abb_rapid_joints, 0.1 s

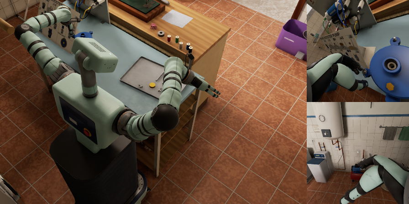R joints 23 147 7 130 -119 105 -50, 367 -392 480, 68 -20 -71, -26 -96 2, 81, tips 13 -10 103, 18 89 104, 3 90 105. L joints 38 112 -46 92 108 -73 80, 396 613 244, -12 -15 -98, -56 -80 19, 26, tips 12 -20 105, 20 -59 105, 6 -58 105. Torso joints 271. Base. Camera -447 -715 1438, 49 38 -79, 63 -78 1
T_ROB_R: MoveAbsJ [23.3,146.6,6.8,129.7,-118.6,104.7,-49.9], vmax, fine, tool0;
T_ROB_R: g_MoveTo 80.6;
T_ROB_R: Set_thumb [12.6,-10.3,103.3];
T_ROB_R: Set_index [17.8,89.0,104.3];
T_ROB_R: Set_middle [3.4,89.7,105.3];
T_ROB_L: MoveAbsJ [37.5,112.0,-46.2,92.5,108.0,-72.9,79.9], vmax, fine, tool0;
T_ROB_L: g_MoveTo 25.5;
T_ROB_L: Set_thumb [12.4,-20.0,104.9];
T_ROB_L: Set_index [19.6,-58.7,105.0];
T_ROB_L: Set_middle [5.7,-57.6,104.8];
Set_torso [271.3];
Set_base [0.0,0.0,0.0];

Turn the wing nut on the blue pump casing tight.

T_ROB_R: MoveAbsJ [23.3,146.5,6.8,129.7,-118.6,104.6,-49.9], vmax, fine, tool0;
T_ROB_L: MoveAbsJ [37.4,113.9,-49.9,88.4,120.7,-57.8,35.0], vmax, fine, tool0;
T_ROB_L: g_MoveTo 24.8;
T_ROB_L: Set_thumb [12.4,-20.2,104.9];
T_ROB_L: Set_index [20.0,-57.8,104.7];
Set_base [0.1,0.1,0.0];
